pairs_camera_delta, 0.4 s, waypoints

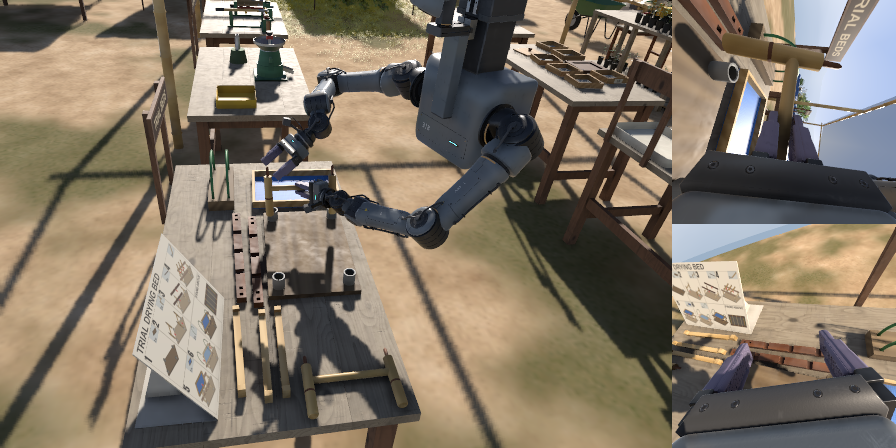R -208 -182 1549, -75 66 -2, -48 -53 70, 94. L -130 -129 1712, -72 -29 63, 0 -91 -41, 19. Base. Camera 1079, 6 -81 -58

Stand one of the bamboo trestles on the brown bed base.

R: position x=+1 y=+0 z=+0 | L: position x=+8 y=-30 z=+45 rotation rx=+11.1 ry=-4.2 rz=+0.8 grip=-19 | base forward=+0 left=+0 turn_left=+0.0
